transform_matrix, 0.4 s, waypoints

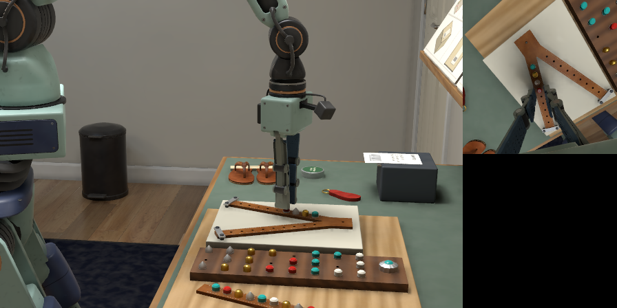R 480 -133 70, 1 0 -100, -64 -77 0, 20. Base. Camera 119 -1340 498, 20 94 -27, 98 -21 0
matrix: 0.769 -0.639 0.009 0.480 -0.639 -0.769 -0.004 -0.133 0.010 -0.003 -1.000 0.070; gripper: 0.020
base: 0.000 0.000 0.000

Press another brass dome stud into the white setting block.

matrix: 0.903 -0.429 0.008 0.399 -0.429 -0.903 -0.010 -0.265 0.011 0.006 -1.000 0.076
